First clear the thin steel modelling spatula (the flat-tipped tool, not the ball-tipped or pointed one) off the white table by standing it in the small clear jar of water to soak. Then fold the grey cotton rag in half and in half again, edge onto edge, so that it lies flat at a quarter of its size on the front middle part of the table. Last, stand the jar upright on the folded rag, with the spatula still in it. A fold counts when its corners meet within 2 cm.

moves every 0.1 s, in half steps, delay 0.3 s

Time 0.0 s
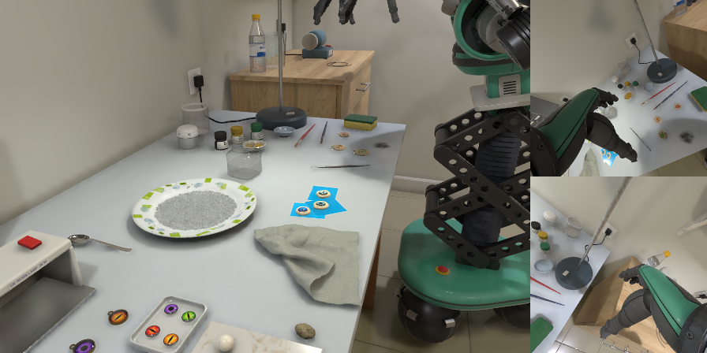C524 R555522603499600500407500538096t515488623i521606624m504606625r487607622l472604602e629491661 L560516507501600500593499464096t515512623i521394624m504394625r487393622l472396602e621522446

hold
R500498500
L500506500e494510501
R502498500e498506500 L500512500e488522504
Re496512501 L498518500e485530506
R500494500e496512499 L498520500500500500500e485532506
Re492520499 L500526500e483540507
Re489524498 L500530500e481546507
R500494500e489524498 L498532502500500500500e481548507
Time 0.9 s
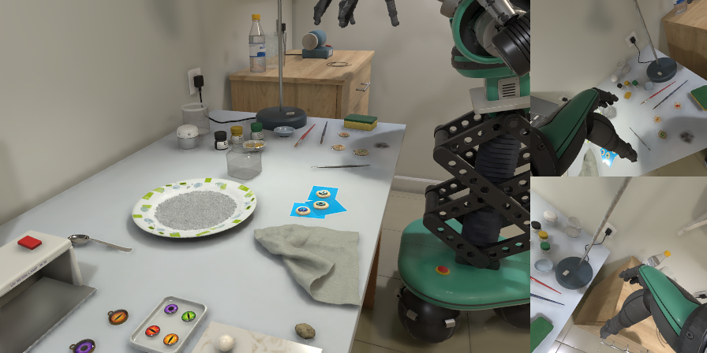C524 R555522603500600500407500538096t515488623i521606624m504606625r487607622l472604602e629493661 L560518507501600500593499464096t515512623i521394624m504394625r487393622l472396602e619526446

Re488528498 L500540500e479554509
Re489526496 L500538500e481554509
Re487530494 L500542500e479558509
Re485534494 L500544500e475562510
Re485532492 L500544500e477560510
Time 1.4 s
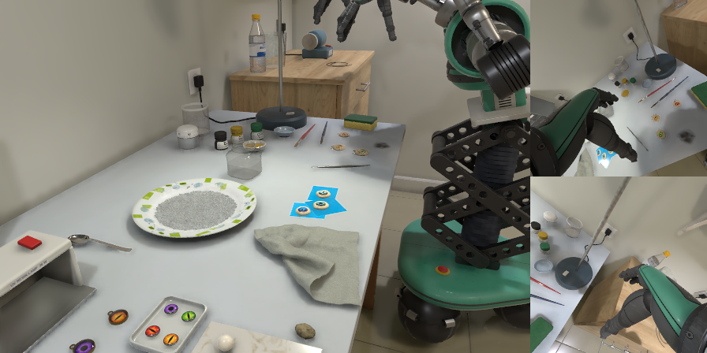C524 R555522603500600500407500538096t515488623i521606624m504606625r487607622l472604602e626499660 L560527507501600500593499464096t515512623i521394624m504394625r487393622l472396602e615538448

Re485532492 L500544500e477560510
Re486532490 L502544500e477558510
Re486532490 L502542500e473558510
R500500500e484536488 L500542500500500498500e471556511
Re484534486 L500538500e471552511
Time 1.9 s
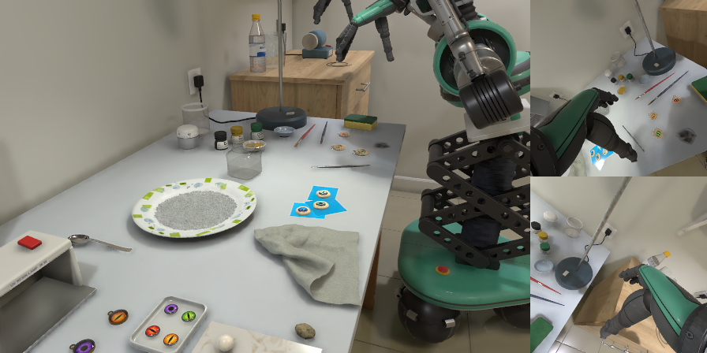C524 R555522603500600500407500538096t515488623i521606624m504606625r487607622l472604602e623508659 L560539507501600500593499464096t515512623i521394624m504394625r487393622l472396602e609554450

Re486532486 L502534500e475548508
R502498500e488530486 L504530499e481542507
Re490526487 L502526500e488534504
R500500500e492520489 L502522500500500500500e496526501
R500502500e495516493 L502518498e500520500
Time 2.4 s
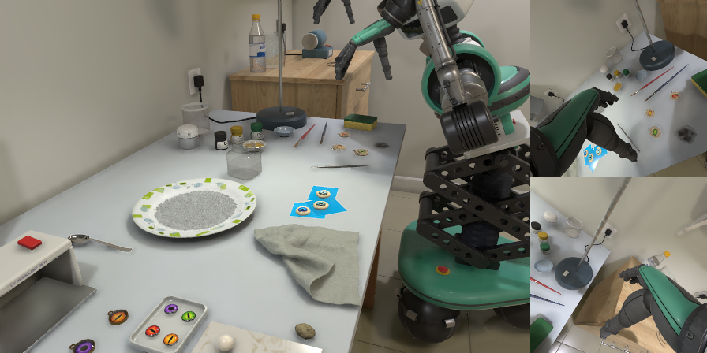C524 R555522603500600500407500538096t515488623i521606624m504606625r487607622l472604602e619516656 L560550507502600500593499464096t515512623i521394624m504394625r487393622l472396602e603569453

Re495514495 L502514500e502516500
L502508500
L502502500500500502500
hold
hold
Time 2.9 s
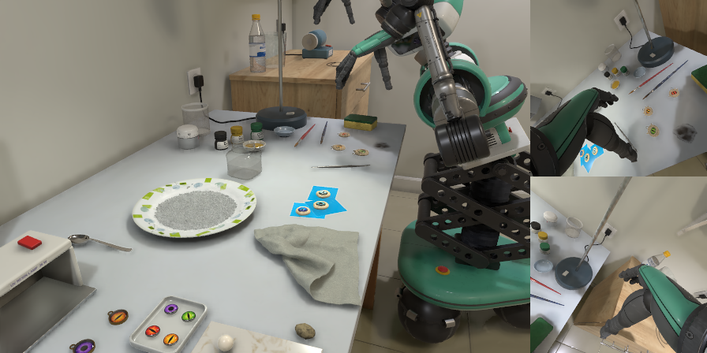C524 R555522603500600500407500538096t515488623i521606624m504606625r487607622l472604602e617522653 L560555507501600500593499464096t515512623i521394624m504394625r487393622l472396602e601576453

hold
hold
Li499500500m500505500r500501500
Li497500500m500529496r500518501l500505503
Li495500500m501554477r501547490l503533506
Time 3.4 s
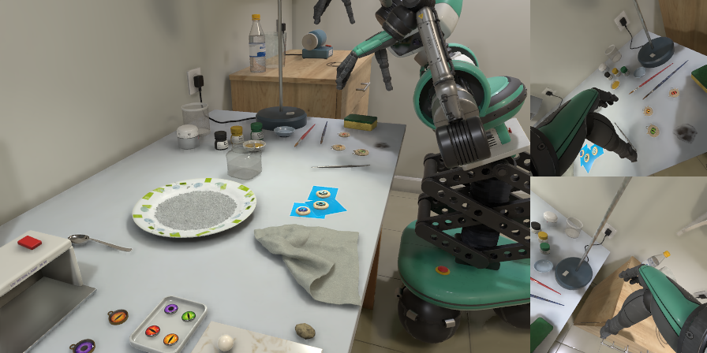C524 R555522603500600500407500538096t515488623i521606624m504606625r487607622l472604602e617522653 L561556507500600500593500464096t515512623i521394624m504394625r487393622l472396602e602576453

Li495500500m502554460r502563461l507560489
Lm502533454r502546449l507559461
Lm501512470r501520456l503532454
Lm500501488r501503479l501507467
Lm500501496l501499490
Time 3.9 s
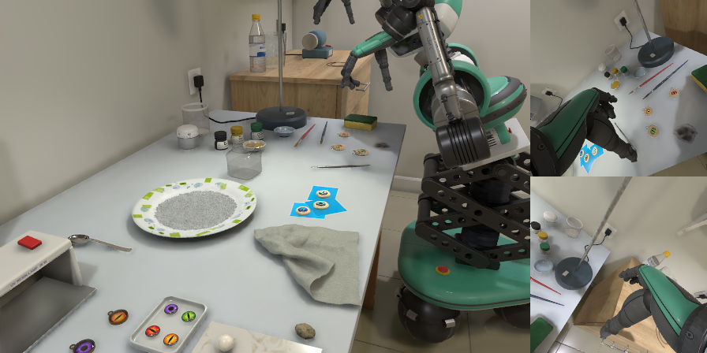C524 R555522603500600500407500538096t515488623i521606624m504606625r487607622l472604602e617522653 L560556507500600500593500464077t515512623i517395624m505445605r488440611l476428608e602576453

Lr500500498l501500498
Lr500500498l500500498
Ll500500498
L500502498500502500500t500495502i500510502l500500498
L499506496500508500500t500490501i500516500
L497514492500514500500t500489501i500516497
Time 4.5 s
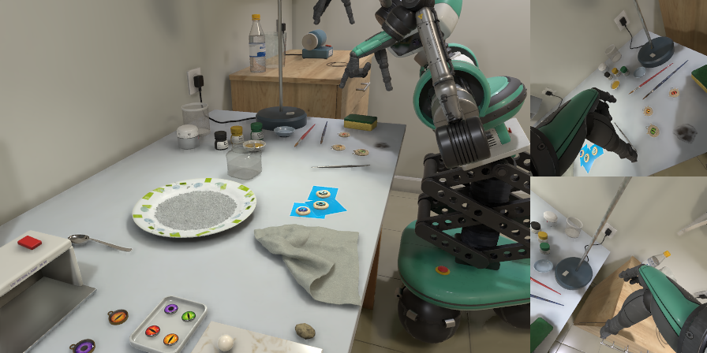C524 R555522603500600500407500538096t515488623i521606624m504606625r487607622l472604602e617522653 L560556507500600500593500464072t515512623i515395624m506457574r490460567l479461562e602576453

L494522489500524500500t500489500i500512491
L492530485500530500500t500490496i501511484
L491534481500534500500t500488489i501511486
L491534481500534500500t500487483i501510491
L491534481500536500500t500490486i501510498
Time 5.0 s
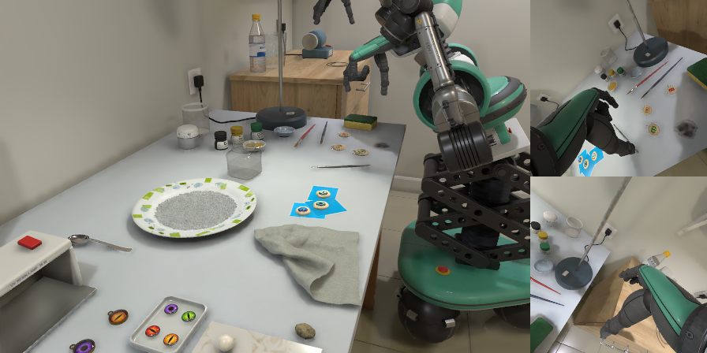C524 R555522603500600500407500538096t515488623i521606624m504606625r487607622l472604602e617522653 L560559505500600500589500454051t515501624i515413621m506457574r490460566l479461560e604580453

L489534482500536500500t501489492i501505500
L491536481500536500500t501490497i500505500
L491534481500534500500i500504500
L491534481500534500500t500498499e516514499
L491534481500536500500
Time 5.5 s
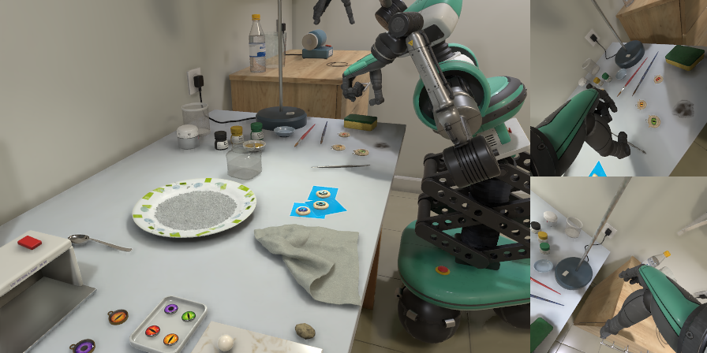C524 R555522603500600500407500538096t515488623i521606624m504606625r487607622l472604602e617522653 L557568501501600500570500429025t516483608i517430608m506457574r490460566l479461560e609588454

L489536482500536500500t500499500
L489534482500536502500t501497500
L491536481500534502500t501500500i500501499
L491538479498534500500t501497499i501505498m500500499r500500499l500499499e514494496
L488544478498532500500t500500499i500501500m500499500r500500501e515490495
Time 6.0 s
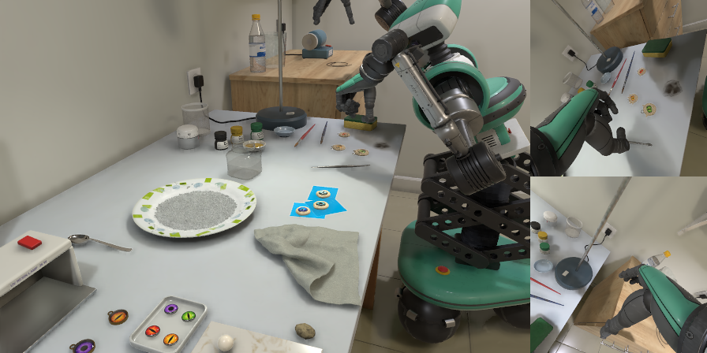C524 R555522603500600500407500538096t515488623i521606624m504606625r487607622l472604602e617522653 L554577496501600500544500410016t516476606i517433608m506457574r490460566l479461560e612592454

L486548478500532500500t500496499i501503499m500500499r500500499e514492496
L486550476500530500500t500499501i500498501m500500501r500500501l501500500e510492496
L488546478500524500500m500500501e511486494
L492532485498516500500e506492497
L495516493498510500500e498500500
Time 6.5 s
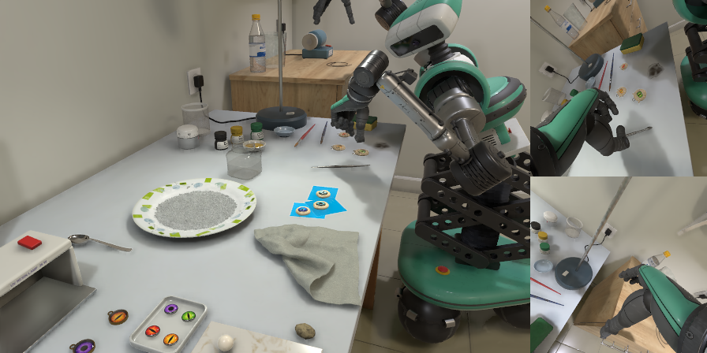C524 R555522603500600500407500538096t515488623i521606624m504606625r487607622l472604602e617522653 L551588490500600500515500401013t517473606i518435607m506456573r490460566l478460559e614591454

L497506496e498500500
L500502498500502500500
hold
L500498500
hold
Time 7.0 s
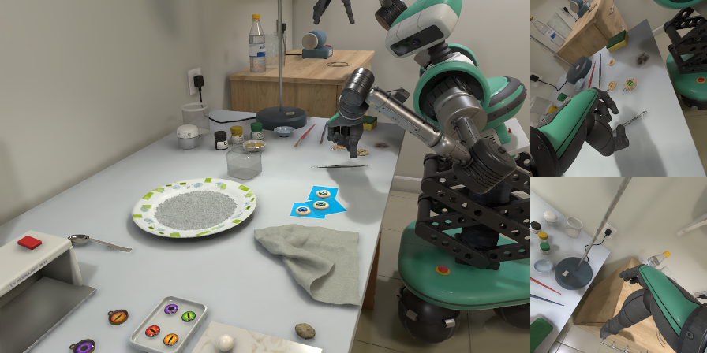C524 R555522603500600500407500538096t515488623i521606624m504606625r487607622l472604602e617522653 L549596487501600500501500400012t517473607i518434608m506457574r490460566l479461559e615590453

hold
L500502500
L500506500
L502510500500500502500
L502512500
L500512500
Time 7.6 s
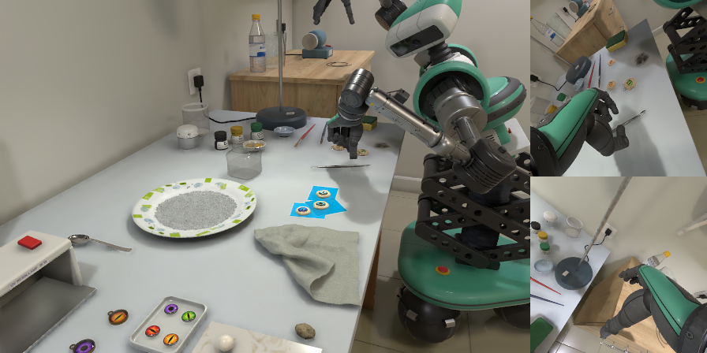C524 R555522603500600500407500538096t515488623i521606624m504606625r487607622l472604602e617522653 L549596487501600500500500400012t517473607i518434608m506457574r490460566l479461559e615590453

L500510500
L500510500
L500510500
L500512500
L502512500
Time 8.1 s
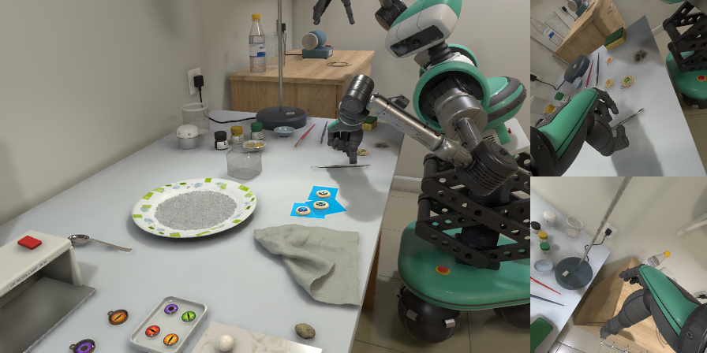C524 R555522603500600500407500538096t515488623i521606624m504606625r487607622l472604602e617522653 L549599487500600500500500400012t517473607i518434608m506457574r490460566l479461559e617591453

L502512500
L500510500
L500510500
L500510500
L500512500
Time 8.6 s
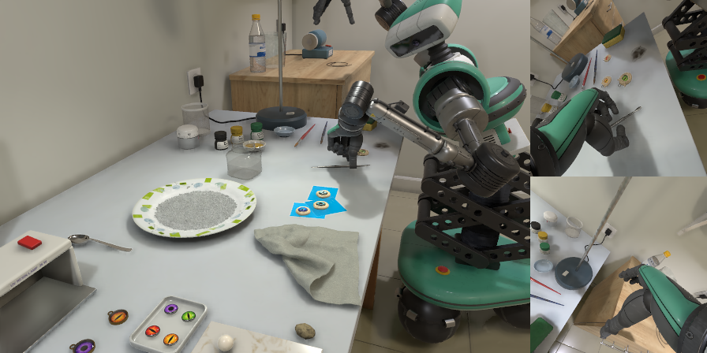C524 R555522603500600500407500538096t515488623i521606624m504606625r487607622l472604602e617522653 L549603487500600500500500400012t517473607i518434608m506457574r490460566l479461559e618592453

L500512500
L500512500
L500498500
Li499499501
hold
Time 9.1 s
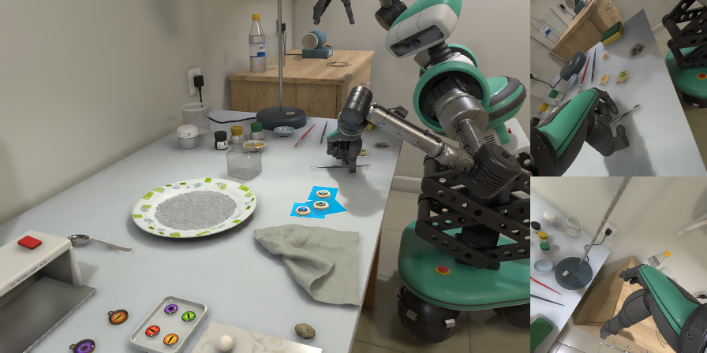C524 R555522603500600500407500538096t515488623i521606624m504606625r487607622l472604602e617522653 L549605487500600500500500400012t517472606i518434607m506457574r490460566l479461559e619593454

L502500500
hold
hold
Lt500496500i500503500
Lt500495500i500505500
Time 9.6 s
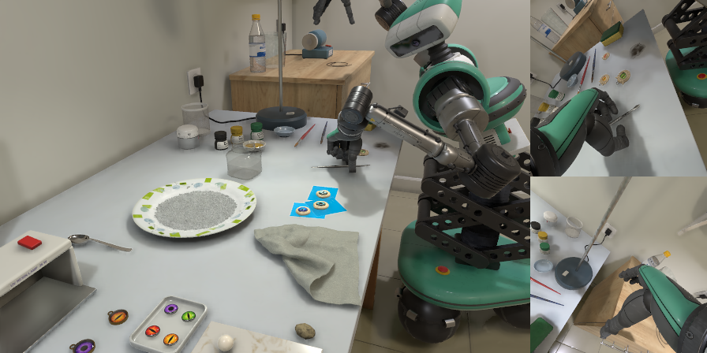C524 R555522603500600500407500538096t515488623i521606624m504606625r487607622l472604602e617522653 L549605487500600500500500400012t517473607i517434608m506457574r490460566l479461559e619593454

hold
Lt500497500i500505500
Li500505500
Li501505500
Lt500498499i500505500
Lt500497499i500505500
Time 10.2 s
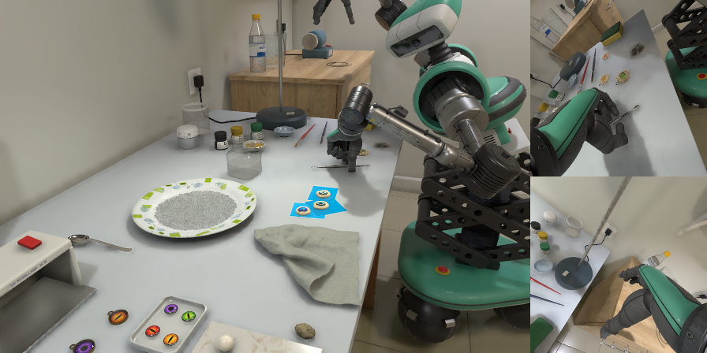C524 R555522603500600500407500538096t515488623i521606624m504606625r487607622l472604602e617522653 L549605487500600500500500400005t517468607i518438608m506457574r490460566l479461559e619593454

L500502500t500497500i500505500
Lt500497500i500505500
Lt500497500i500504500
Lt500501500i500501500
Lt501499498i501502498m500500499r500500499
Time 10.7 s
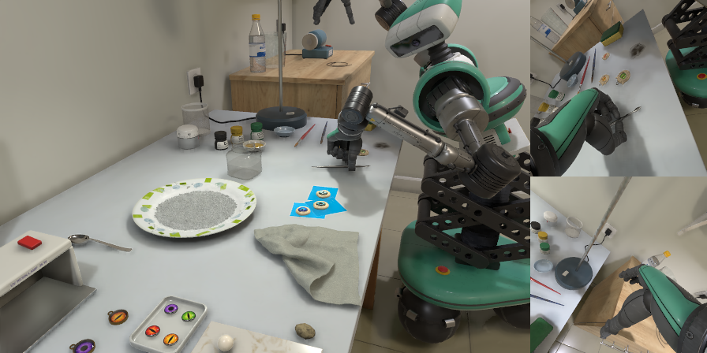C524 R555522603500600500407500538096t515488623i521606624m504606625r487607622l472604602e617522653 L549605487500600500500500400000t517464606i519445608m506457574r490460566l479461559e619593454

L502502498t501496497i501505497m500500497r500500497l500500497
Lt501494497i501506497
Li501505497m500500497r500500497
L500500500t500493497i501506497m500500497r500500497l501499498
Lm500500497l501499498
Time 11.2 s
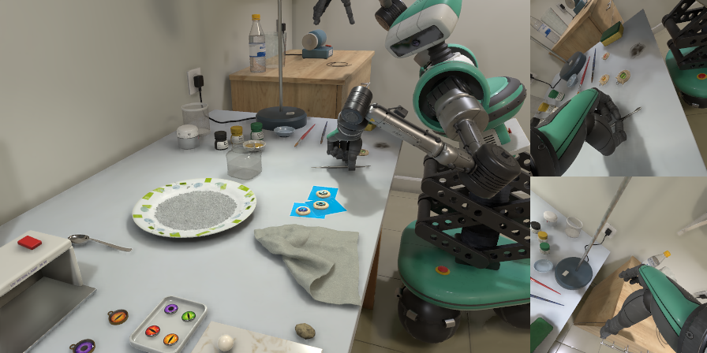C524 R555522603500600500407500538096t515488623i521606624m504606625r487607622l472604602e617522653 L549605487500600500500500400000t518464606i519447607m506457574r490460566l479461559e619593454

Lm500500497r500500497l501499498
Lm500500497r500500497l500500498
L500496500
L500492500m500500497r500499497l500500498
L500484500
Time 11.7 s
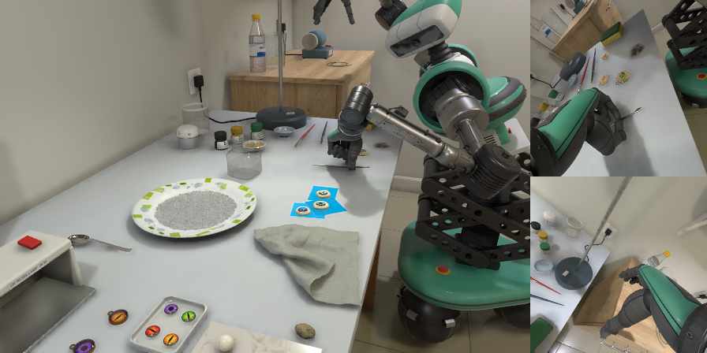C524 R555522603500600500407500538096t515488623i521606624m504606625r487607622l472604602e617522653 L549605487500600500500500400000t518463606i519448607m506456569r490460561l479460555e619593454

L500478500502498500500
L500470500507492495500i502507496m500499498r500499499l500499499
L498462498513488490500
L493454497518482485500
L489452496519478483500m500499499r499499499l500499499
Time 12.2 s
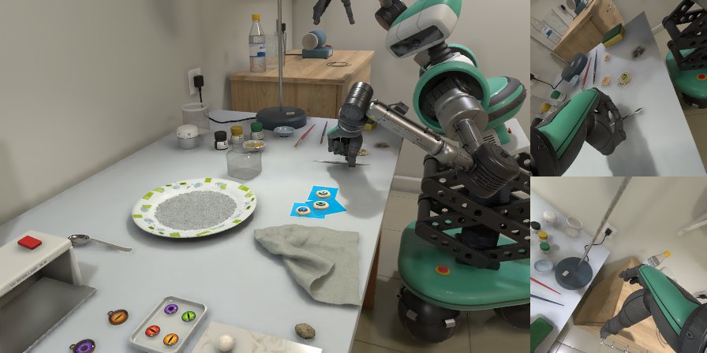C524 R555522603500600500407500538096t515488623i521606624m504606625r487607622l472604602e617522653 L549602487500600500501500400000t517463606i519447608m506456565r490459557l479459552e618593453

L477450496521476482500
L467450495523476482500
L459450495523476482500
L456452493521476482500
L454452493521474480500
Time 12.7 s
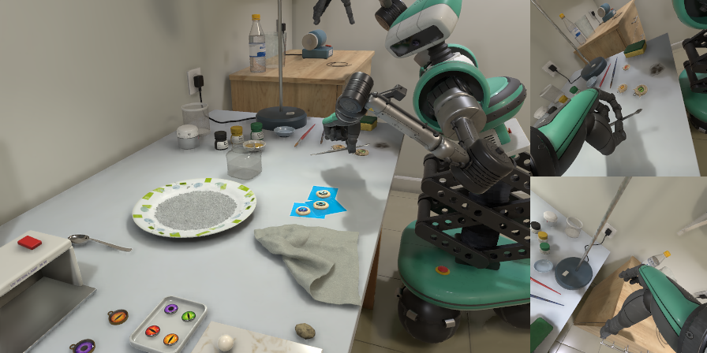C524 R555522603500600500407500538096t515488623i521606624m504606625r487607622l472604602e617522653 L547591486511598517518514403000t518463606i522448608m506455563r490458556l478458551e613590453

L455452495523474480500
L455452495523476482500t502494497i499507495r500499500
L454452493521476482500
L454452493521474482500
L457454495523474482500
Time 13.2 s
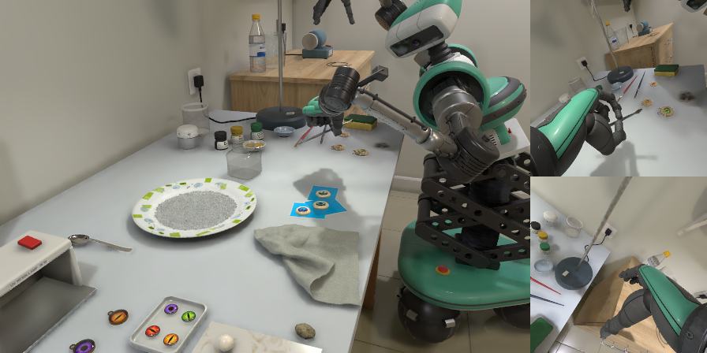C524 R555522603500600500407500538096t515488623i521606624m504606625r487607622l472604602e617522653 L536578486522589540543528414000t518463606i522448608m506455563r490458556l478458551e605582453

L457454495523476482500
L457456495521476482500
L457464495521476482500
L459474495523474482500
L459484495523474482500
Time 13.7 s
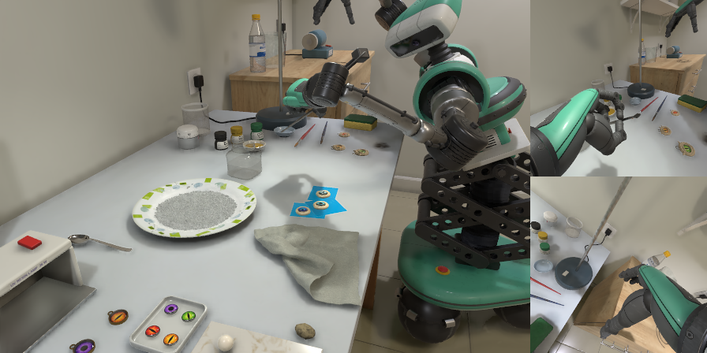C524 R555522603500600500407500538096t515488623i521606624m504606625r487607622l472604602e617522653 L524565485524575562566535433000t518463606i525450607m506455563r490457556l478458551e598576455

L459492495523476482500
L459492496521476482500t503493497
L459492496521474482500
L459492496523474482500
L459492495523474480500
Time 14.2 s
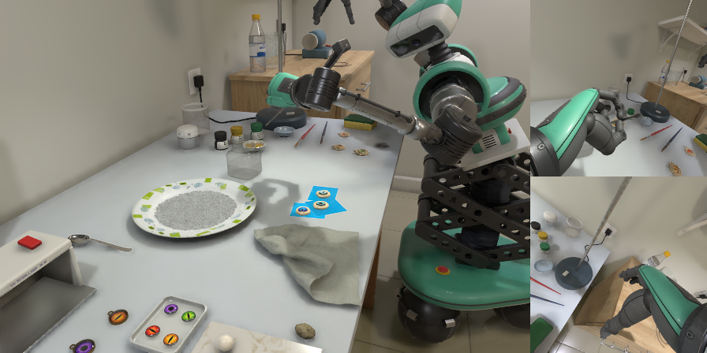C524 R555522603500600500407500538096t515488623i521606624m504606625r487607622l472604602e617522653 L512558484519556580584533457000t518463606i525450607m506455563r490457556l478458551e596573455

L459492496523476480500
L459492498521476482500
L461492498521474482500
L461492496523474482500
L461492496523474482500
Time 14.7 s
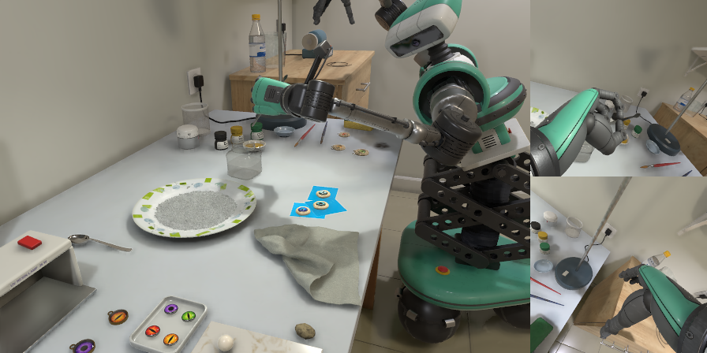C524 R555522603500600500407500538096t515488623i521606624m504606625r487607622l472604602e617522653 L501555484508536593596524483000t519463606i525449607m506455563r490457556l478458551e596574455

L461492498521476482500e506498497
L461492498521476482500e504494497
L465492499519478483500
L475494498514484488500
L484494499509490492500
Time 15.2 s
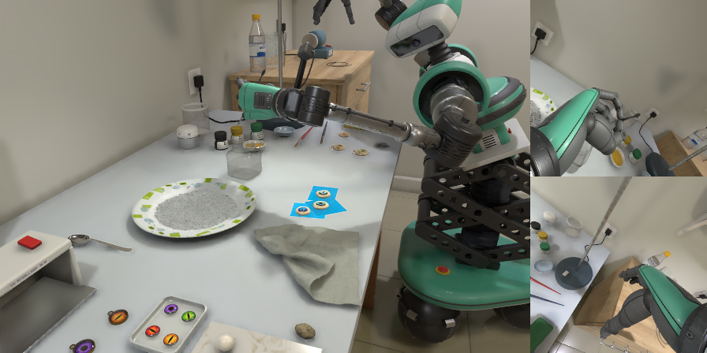C524 R555522603500600500407500538096t515488623i521606624m504606625r487607622l472604602e617522653 L491553483492519598599510506000t519463606i525449607m506455563r490457556l478458551e596575455

L492498501506494497500
hold
hold
hold
L502498500495500497500
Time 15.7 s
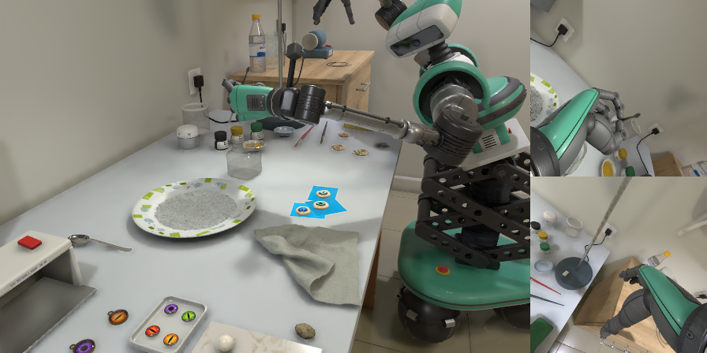C524 R555522603500600500407500538096t515488623i521606624m504606625r487607622l472604602e617522653 L483551483479507598598497521000t519463606i525449607m506455563r490457556l478458551e596574455

L502500500492500489500
L502500500487498482500
L500502500482498477500
L500504500479496473500
L500504502479496471500
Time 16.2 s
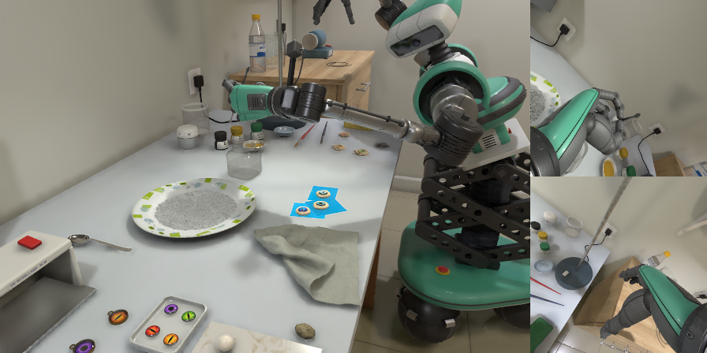C524 R555522603500600500407500538096t515488623i521606624m504606625r487607622l472604602e617522653 L483551483479509597598496522000t519463606i525449607m506455563r490457556l478458551e596574455

L500504500479496469500
L500504500479498471500
L500504500482498477500
L500506500487498484500
L502514500492498491500
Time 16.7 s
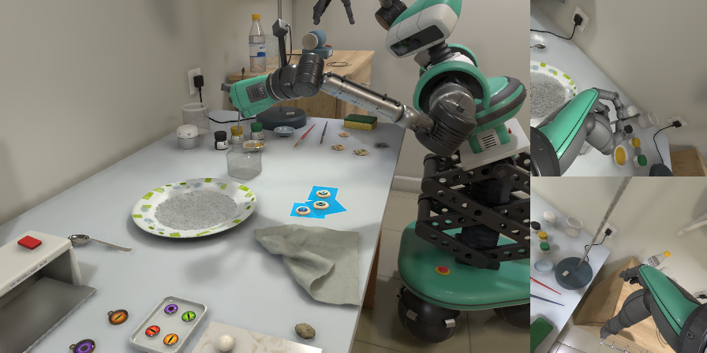C524 R555522603500600500407500538096t515488623i521606624m504606625r487607622l472604602e617522653 L483554483481531593593475528000t519463606i525449607m506455563r490457556l478458551e592568457

L502522498
L501530496500500498500
L501538494
L503546493
L503546491
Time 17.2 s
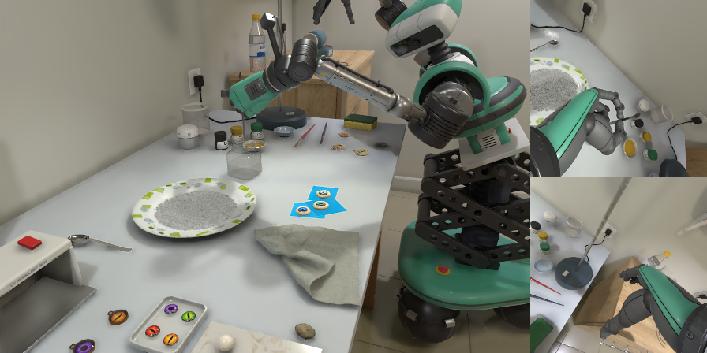C524 R555522603500600500407500538096t515488623i521606624m504606625r487607622l472604602e617522653 L483557482484543589588466532000t519463606i525449607m506455563r490457556l478458551e589565459

L503546491
L503546491
L503542493
L501534494
L501526496
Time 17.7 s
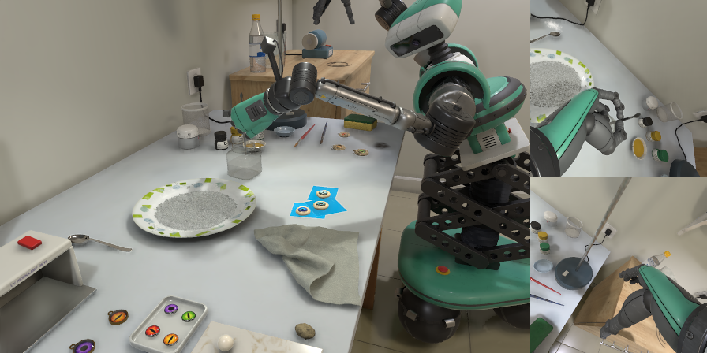C524 R555522603500600500407500538096t515488623i521606624m504606625r487607622l472604602e617522653 L484567481485543589588465532000t519463606i525449607m506455563r490457556l478458551e592569457

L502520498
L502514498
L502508498
hold
L500500500
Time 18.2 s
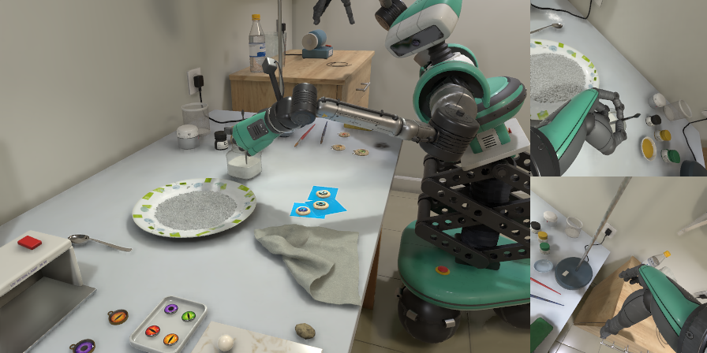C524 R555522603500600500407500538096t515488623i521606624m504606625r487607622l472604602e617522653 L484577479485543589588465532000t519463606i525449607m506455563r490457556l478458551e595572456

hold
hold
Lt502494497i496504497
Lt501498499i498502499
Lt500501500i501500500
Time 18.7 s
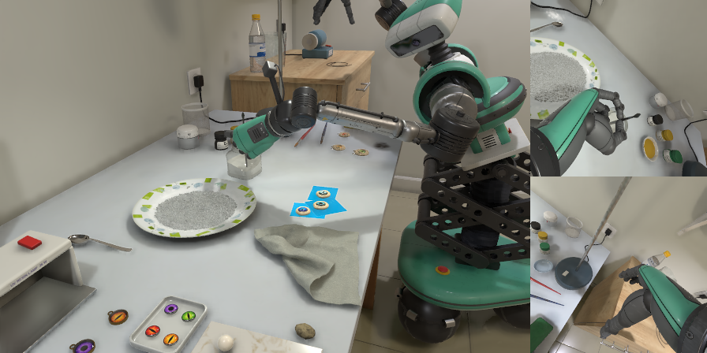C524 R555522603500600500407500538096t515488623i521606624m504606625r487607622l472604602e617522653 L484579479485543589588465532000t519463606i525449607m506455563r490457556l478458551e595572456

Lt500502500i503500499
Lt500503500i502498499
Lt500503500i502497500
Lt500506501i501492501m500501503r500501502l500501502
Lt499510501i498487501m500502507r500503504
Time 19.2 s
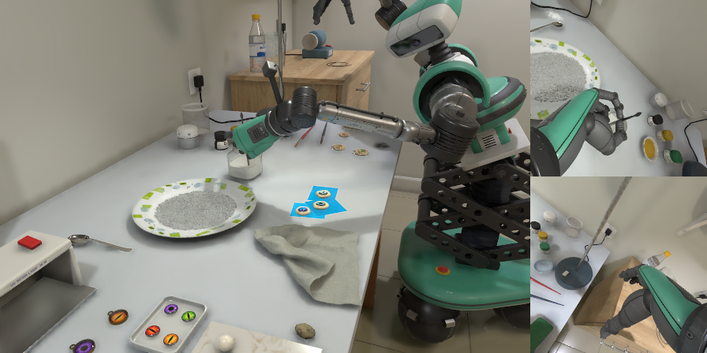C524 R555522603500600500407500538096t515488623i521606624m504606625r487607622l472604602e617522653 L484579479485543589588465532000t519464607i525449607m506455563r490457556l478458551e595572456

Lt498510500i494485501m500502507r500502506l501502505
Lt498505499i493489500m500501507r500501504l501503504
Lt499501499i494495500m500500505l501502505
Lr500500502l500501504
Li498500500m500500502r500500502
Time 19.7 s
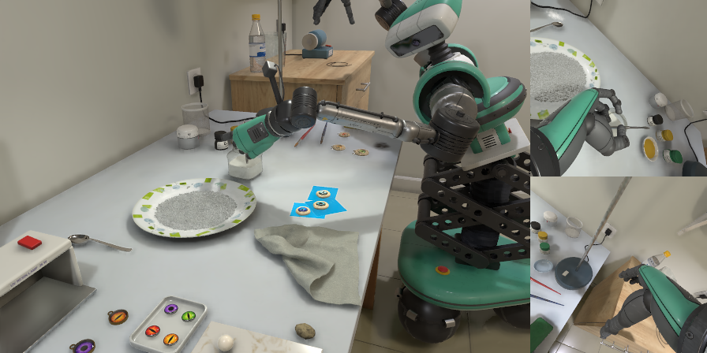C524 R555522603500600500407500538096t515488623i521606624m504606625r487607622l472604602e617522653 L484579479485543589588465532013t518474607i524436608m506457568r490460560l478459553e595572456

Lm500500501r500500502
L502500498r500500502
L503498491i499500500r500500502
L503496481
L507492466
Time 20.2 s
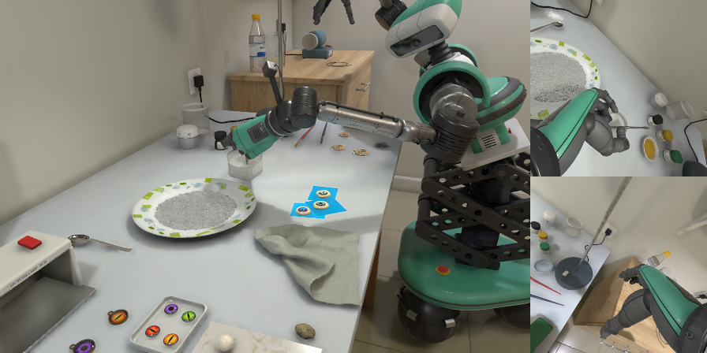C524 R555522603500600500407500538096t515488623i521606624m504606625r487607622l472604602e617522653 L484579479485543589588465532017t517475606i518431608m506457574r490460564l478461559e595572456

L508486452
L511478440
L512474435
L510476448
L506482463
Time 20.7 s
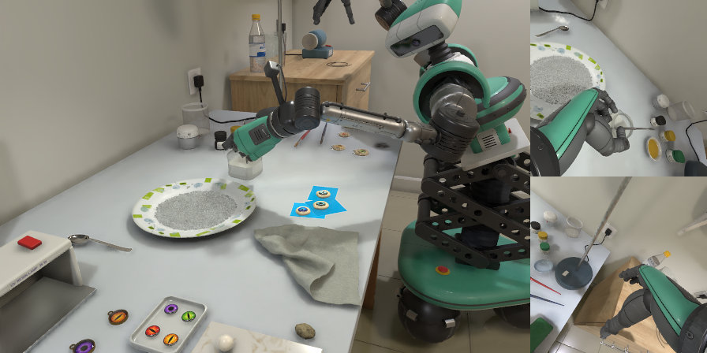C524 R555522603500600500407500538096t515488623i521606624m504606625r487607622l472604602e617522653 L485577472485543589588465532017t517475606i517431608m506457574r490460566l478461559e594572456

L503490481
hold
hold
hold
Lt501503504i500496505m500500504
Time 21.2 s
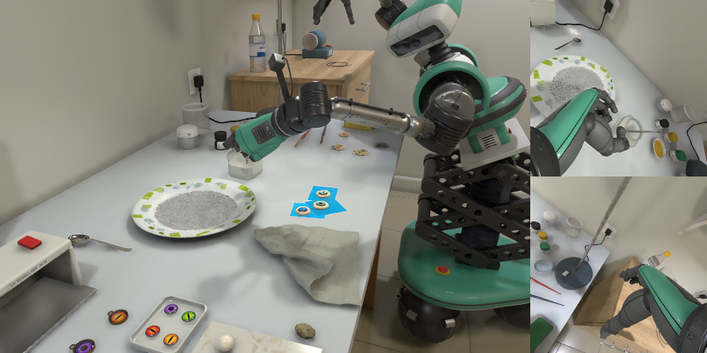C524 R555522603500600500407500538096t515488623i521606624m504606625r487607622l472604602e617522653 L487573461485542589588465532017t517475606i517431608m506457574r490460566l478461559e591568457

Lt501512514i501485515m499495523
Lt500525517i502473516m498471544
Lt499532513i504470510m498448545
Lt500524504i505482503m498448528
Lt498513500i505494500m503461509
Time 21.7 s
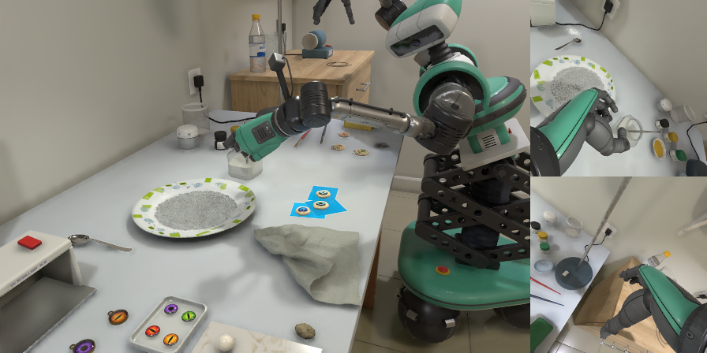C524 R555522603500600500407500538096t515488623i521606624m504606625r487607622l472604602e617522653 L487573460485543589588465532023t518479611i517425615m507457580r490460566l478461559e591568457

Lt498506499i504497500m502481501
Li502497499
hold
L502498500498500500500t500498501i500505501m500502500
L503498493494502501500t500492502i500509501m500508500
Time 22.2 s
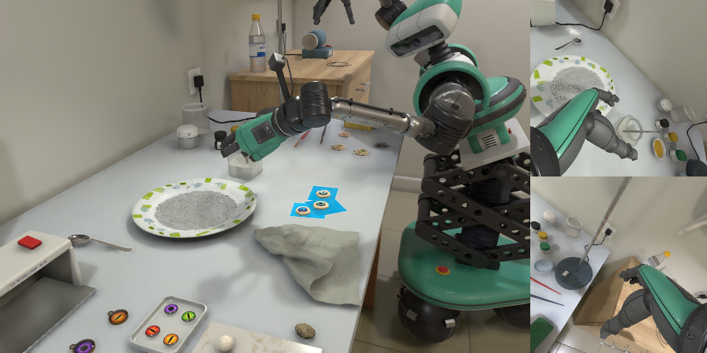C524 R555522603500600500407500538096t515488623i521606624m504606625r487607622l472604602e617522653 L487573460485543589588465532096t516511623i523397625m506397626r490460566l478461559e591568457

L507498483490504502500t500489501i500510500m500511499
L513500468480506501500t500487501i500507499m500511500
L517500457472510502500t500490500i500507499m501511500
L520498450466510503500i500510500m501512500
L520498448464512504500t500497498i500511500m500512500
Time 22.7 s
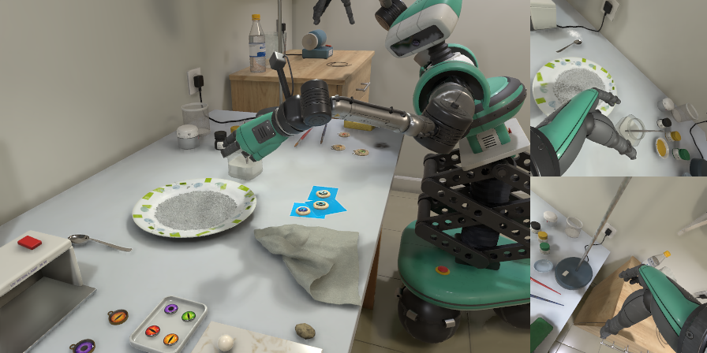C524 R555522603500600500407500538096t515488623i521606624m504606625r487607622l472604602e617522653 L488573459486546588589467532089t515507624i524405627m506401626r490460566l478461559e591568458

L522500446464512502500t500492500i500511500m500512500
L522502446464512502500t500489500i500511500m500512500
L522502446464510504500t500489500i500506500m500507500
L522500448464510504500t500490500i500505500m500505500
L524500448464512502500t500499500m500501500
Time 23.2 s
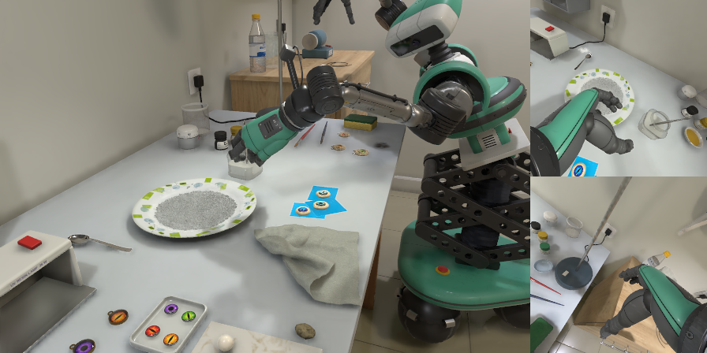C524 R555522603500600500407500538096t515488623i521606624m504606625r487607622l472604602e617522653 L493574445492569572592478531061t515494624i523419626m506419625r490460566l478461559e587562460

L522502448464512502500t501491499i500508499m500507499r500500499l501500499
L522502448464512502500t500499500i500502500m500502500r500500501l501500500
L524502446464512504500t500495500
L524506446466512501500t500489498i500504499m500504499r500500499
L525510443466510501500t500498500i500499500m500499500r501500500
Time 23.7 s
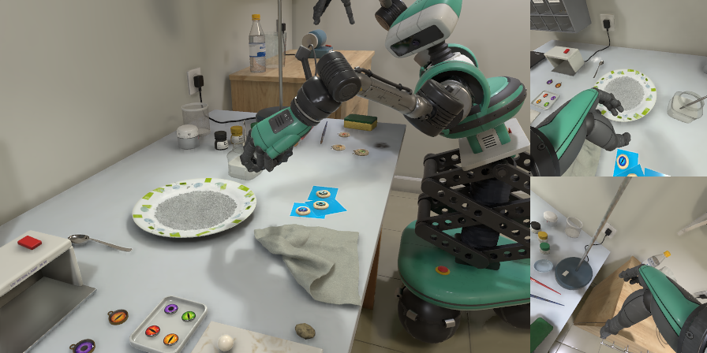C524 R555522603500600500407500538096t515488623i521606624m504606625r487607622l472604602e617522653 L499575430497588547596490526040t515483625i523428626m506427625r490460566l478461559e586559461

L527516439465512499500r501500500
L528522435465512499500r500500501
L527526431465512499500
L529528430465512499500
L529530430465512498500
